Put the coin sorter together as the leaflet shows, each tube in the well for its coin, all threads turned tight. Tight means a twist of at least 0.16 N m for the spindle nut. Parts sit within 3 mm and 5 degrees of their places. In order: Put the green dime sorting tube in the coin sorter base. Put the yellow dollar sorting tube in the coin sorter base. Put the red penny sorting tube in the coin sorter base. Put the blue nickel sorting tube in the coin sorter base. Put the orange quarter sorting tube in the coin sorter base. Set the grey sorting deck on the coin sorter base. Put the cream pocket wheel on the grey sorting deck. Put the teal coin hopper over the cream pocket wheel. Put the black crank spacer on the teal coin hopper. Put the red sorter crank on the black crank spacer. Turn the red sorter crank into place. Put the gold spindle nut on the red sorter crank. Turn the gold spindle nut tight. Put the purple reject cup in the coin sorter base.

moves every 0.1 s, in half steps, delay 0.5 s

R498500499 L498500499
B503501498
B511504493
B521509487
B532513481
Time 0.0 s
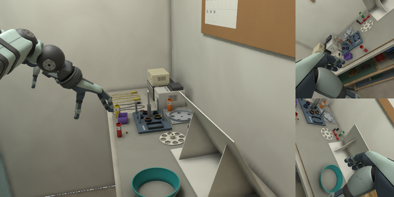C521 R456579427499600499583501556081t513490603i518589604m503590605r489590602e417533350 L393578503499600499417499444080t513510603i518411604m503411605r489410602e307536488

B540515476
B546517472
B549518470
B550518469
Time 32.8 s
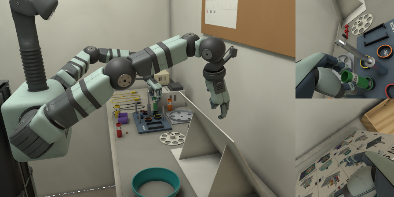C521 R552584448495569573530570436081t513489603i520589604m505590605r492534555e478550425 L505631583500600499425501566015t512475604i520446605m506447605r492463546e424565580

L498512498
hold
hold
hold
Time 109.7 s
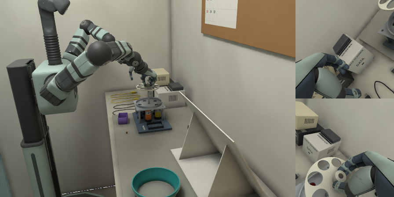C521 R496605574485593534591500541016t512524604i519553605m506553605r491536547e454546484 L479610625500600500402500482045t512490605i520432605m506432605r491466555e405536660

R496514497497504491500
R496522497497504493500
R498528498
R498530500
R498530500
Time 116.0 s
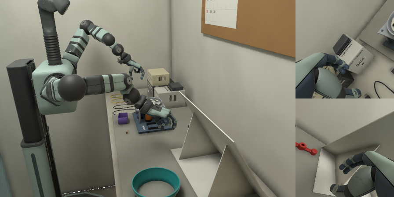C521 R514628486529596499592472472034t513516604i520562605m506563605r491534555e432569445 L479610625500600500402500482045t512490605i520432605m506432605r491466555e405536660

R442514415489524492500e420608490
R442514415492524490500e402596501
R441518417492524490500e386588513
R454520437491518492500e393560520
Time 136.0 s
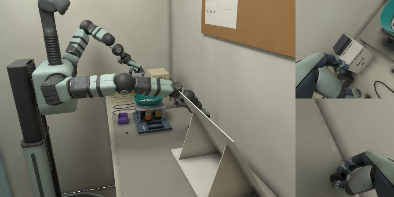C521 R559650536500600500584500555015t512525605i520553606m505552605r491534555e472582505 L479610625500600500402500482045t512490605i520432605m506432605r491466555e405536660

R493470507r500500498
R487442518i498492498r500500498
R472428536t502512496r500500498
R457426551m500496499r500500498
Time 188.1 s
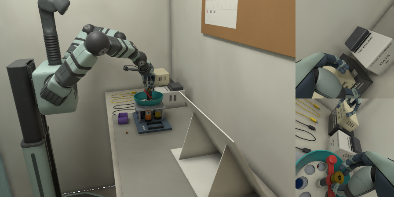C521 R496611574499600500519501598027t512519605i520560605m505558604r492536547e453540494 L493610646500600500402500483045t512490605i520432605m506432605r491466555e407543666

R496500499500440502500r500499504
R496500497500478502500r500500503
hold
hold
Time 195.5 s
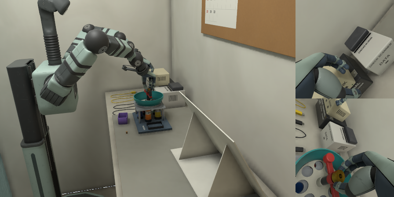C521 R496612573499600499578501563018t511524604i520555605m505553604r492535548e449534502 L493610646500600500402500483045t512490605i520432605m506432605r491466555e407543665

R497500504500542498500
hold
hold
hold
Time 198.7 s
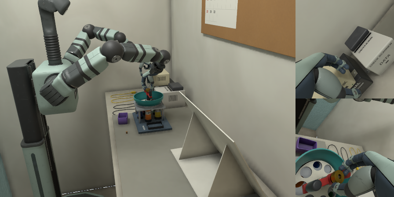C521 R496611574499600500427499568023t512521605i520557605m505556605r492534555e461549513 L493610646500600500402500483045t512490605i520432605m506432605r491466555e407543665

R496500501500524500500t502520493i499491497m500493497
R496500499500566500500t503518494i499491498m500494498r500500498
R496500497500594498500t504517495i499493498m500495498r500500498e481476420
R496500499500604498500t505516496r500500498
R496500499500606500500t505514496i499495499m500496499r500500498
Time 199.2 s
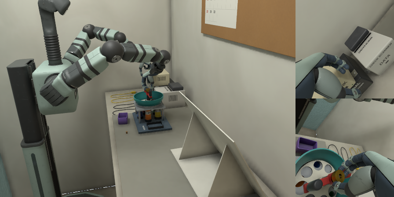C521 R496612574499600500427499568019t512523604i520556605m505553604r492534553e461549513 L493610646500600500402500483045t512490605i520432605m506432605r491466555e407543665

R496500499500608500500t505513497i499496499m500497499r500500498
R494500501500608500500t506511497m500498499r500501498
R494500501500608500500t506510497i499497499e478470510
R493500503502606500500t506509498m500499500
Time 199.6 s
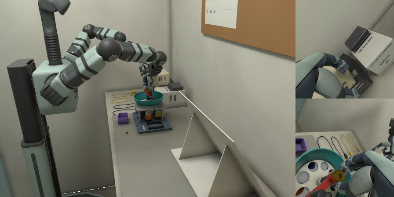C521 R496612574500600500469500595017t510524604i520555605m505552604r492534551e458545498 L493610646500600500402500483045t512490605i520432605m506432605r491466555e407543666

R493500503500606500500r500501499
R495500503500606498500t506513497i499495499m499496499
R495500505500608498500t506514496
R495500505500608498500t507513497i499494499r499501499
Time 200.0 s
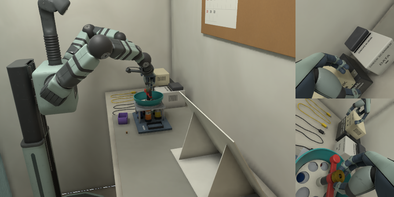C521 R496612573499600499546501589018t510523604i520555605m505553604r492534548e452539494 L493610646500600500402500483045t512490605i520432605m506432605r491466555e407543665

R497500506500608500500
R497500506500584498500
R497500506500542498500t506511497i499495498m501497499
Rt506510498i499496499m501498499
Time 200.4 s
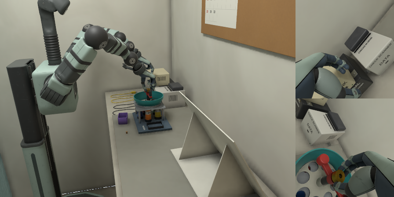C521 R496612573499600500595501530018t510524604i520556605m505553604r492535547e447532513 L493610646500600500402500483045t512490605i520432605m506432605r491466555e407543665

Rt506508498
Ri499495499
R501500504502476500500t503504499i500497499m500498499
R501498504502432500500t499500500i500499500m500499500
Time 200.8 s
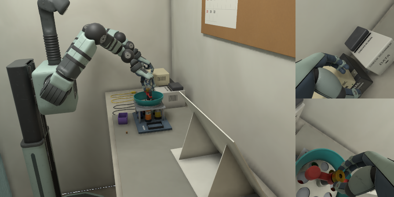C521 R495612573500600499594500465018t511524604i520556605m504553605r491536546e443534532 L493610646500600500402500483045t512490605i520432605m506432605r491466555e407543665

R501498504502400500500t499500500i500501500m500500501
R500496502500390498500m500501500
R500496500500390498500t500500499i500502500
R500496500500390500500i500502500m500501499
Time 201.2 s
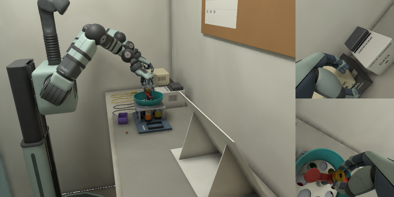C521 R495612573499600499594500465019t511524604i520556605m505554605r491536546e443533530 L493610646500600500402500483045t512490605i520432605m506432605r491466555e407543665

R500498498500392500500t500498500i500504500m500503500
R502500498502390500500t500498500i500502500m500503500
R500500500502390500500m500502500
R500502500500390500500i500499500
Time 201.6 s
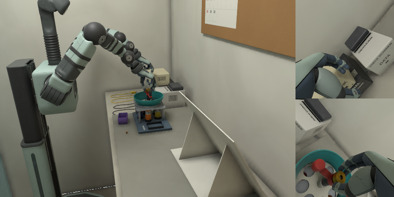C521 R495611574499600499594501535023t511521605i520557605m505556605r491536546e447532506 L493610646500600500402500483045t512490605i520432605m506432605r491466555e407543666

R500504500500390500500
R498504500500390500500m500501500r500499502
R496502499500390500500r500499503
R496502499500390500500t501500500i500501500r500499504
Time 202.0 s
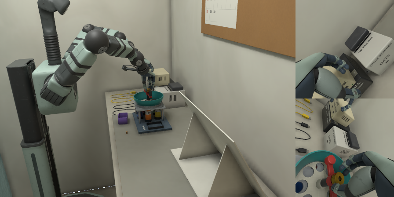C521 R496611574499600500539500592028t511518604i520560605m505559605r491536546e453540494 L493610646500600500402500483045t512490605i520432605m506432605r491466555e407543666

R494502499500416500500r500499505
R496502499498460500500m500501500r501499504
R496500497t501500500r501499504
R497500495500500500500
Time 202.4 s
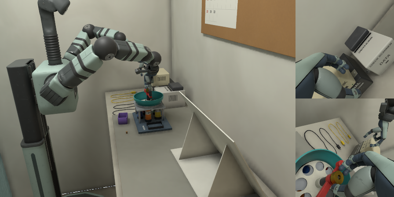C521 R496611574499600500449500586029t511518604i520559605m505559605r491535548e460546506 L493610646500600500402500483045t512490605i520432605m506432605r491466555e407543666

Rr500500502
R498500500t500503500i500497500m500497500
Rt500505500i500495500m500496500
Rm500496500
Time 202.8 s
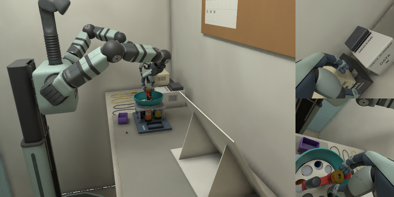C521 R496612574499600500420500561029t512518604i520560605m505560605r492534553e462550515 L493610646500600500402500483045t512490605i520432605m506432605r491466555e407543666

Rt501500500i500501500m501500500
Rt501505499i500499500m500499500r500500499
Rt501511498i499496499m500496499r500500497
Rt501515496i499493498m500494498
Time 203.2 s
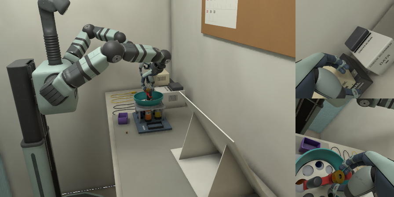C521 R496612574499600500421500561027t512519604i520559605m505559605r492534555e462550515 L493610646500600500402500483045t512490605i520432605m506432605r491466555e407543666

Rt502516495i499493498m500494498
R496500499500524500500t502517495i499492498m500495498r500500498
R496500499500568500500r500500498
R496500499500598500500t502516495m500497499r500500498e482474414
R496500499500608500500t503516495i499493498r500500498
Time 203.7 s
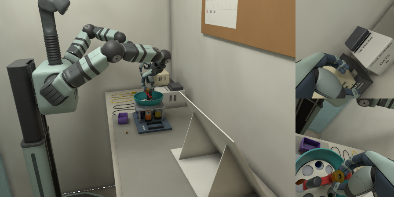C521 R496612574499600500421500561020t513522604i520556605m505555605r492534553e462550515 L493610646500600500402500483045t512490605i520432605m506432605r491466555e407543666

R496500499500610500500t504515495i499494498m500498499r500500498
R496500501500612500500t505513496i499495498m500498499r500500498
R496500501500612498500m500499499r500501498
R496500501502610498500
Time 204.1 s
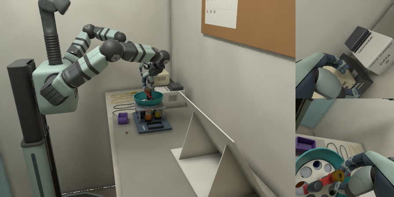C521 R496612574499600500444500583018t511523604i520555605m505552604r492534551e460546505 L493610646500600500402500483045t512490605i520432605m506432605r491466555e407543666

R495498503502610500500t506515496i499494499m499497499
R495500503500610500500t506516495i499493498r500501499
R495500503500610498500t506519494i499490497m500494498
R495500503500610498500
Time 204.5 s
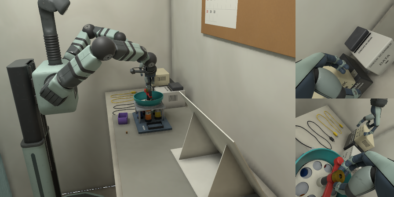C521 R496612573499600499533501594018t510523604i520555604m505553604r492534548e453541494 L493610646500600500402500483045t512490605i520432605m506432605r491466555e407543666

R495500505500610498500t507518495e479496624
R497500506500612498500
R497498506500588498500
R497500506500544498500t507516495i498492498m500495499
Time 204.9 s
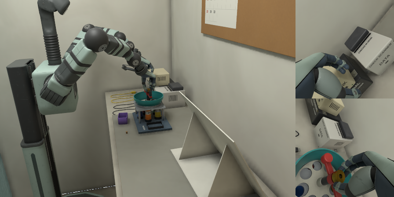C521 R496612573499600499586502550018t510524604i520555605m504553604r492536547e447532507 L493610646500600500402500483045t512490605i520432605m506432605r491466555e407543665

Rt507515495
Rt508514496m500496499
Rt507513497i499492498
R501500506502478500500t503506498i500496499m500498499
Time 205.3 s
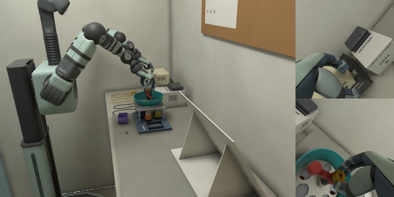C521 R495612573499600499596500473017t510524604i520555605m505553604r492536547e443533531 L493610646500600500402500483045t512490605i520432605m506432605r491466555e407543665

R501498504502438500500t499500500i500499500m501500500
R501498504502410500500t499500500i500501500m500501500
R499498504500400500500
R499496504500400500500t501500500i500501500m500501500
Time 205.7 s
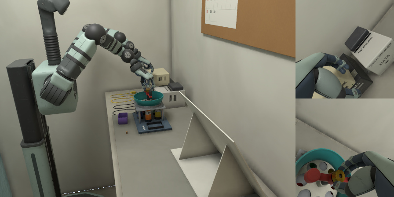C521 R495612573500600499593500463018t512524604i520556605m505553604r492536547e443534533 L493610646500600500402500483045t512490605i520432605m506432605r491466555e407543665

R500496502502402500500i500502500m500501500e527526393
R500498498502400500500t500498499i500503500m500503500
R501498496500400498500t499499499i500502500
R500500498500402498500
